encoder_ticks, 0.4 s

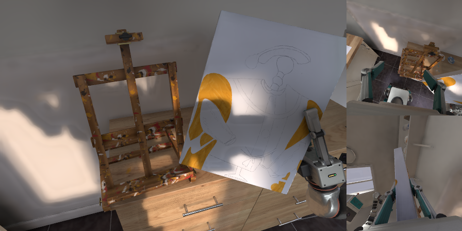R joints 23 82 -77 112 -69 -128 82, 401 -446 320, 50 23 84, 85 -31 -42, 36. L joints 149 21 -96 93 -104 117 -144, 467 95 588, 51 4 -86, 8 -100 0, 122. Torso joints 341. Camera 124 -23 603, 77 -21 -60, -26 -96 0
2313,2985,1168,3324,1259,591,2984,36,3743,2290,956,3108,864,3385,406,122,341

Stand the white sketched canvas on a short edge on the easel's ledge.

2467,2944,1143,3284,1038,741,2953,26,3744,2290,956,3107,865,3385,404,122,340
